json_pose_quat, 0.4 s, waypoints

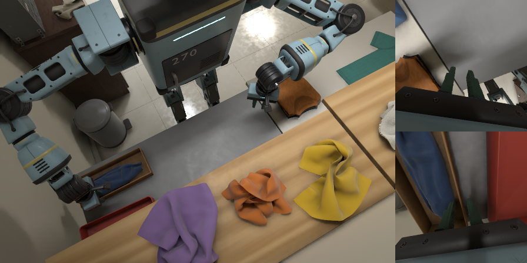R 294 -570 70, 0 0 -100, 100 -1 0, 26. L 283 171 131, 0 0 -100, -65 -76 0, 26. Base. Camera 610 -234 1045, -35 13 -93, 47 88 -6
{"right": {"position": [0.294, -0.570, 0.070], "rotation": [0.001, 0.711, 0.703, 0.002], "gripper": 0.026}, "left": {"position": [0.283, 0.171, 0.131], "rotation": [0.001, -0.938, 0.346, 0.000], "gripper": 0.026}, "base": [0.000, 0.000, 0.000]}

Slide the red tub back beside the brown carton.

{"right": {"position": [0.294, -0.570, 0.087], "rotation": [0.001, 0.711, 0.703, 0.001]}}
